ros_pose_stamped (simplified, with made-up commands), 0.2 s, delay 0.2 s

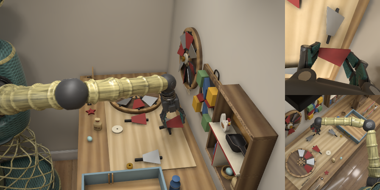R 870 -448 108, 22 -7 -97, 96 -18 23, 80. Camera 303 -1478 1065, 29 77 -57, 94 -33 4
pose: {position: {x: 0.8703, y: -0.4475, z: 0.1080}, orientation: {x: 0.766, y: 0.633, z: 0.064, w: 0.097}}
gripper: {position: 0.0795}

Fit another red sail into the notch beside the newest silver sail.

pose: {position: {x: 0.8785, y: -0.3343, z: 0.1212}, orientation: {x: 0.759, y: 0.627, z: 0.118, w: 0.133}}
gripper: {position: 0.0747}
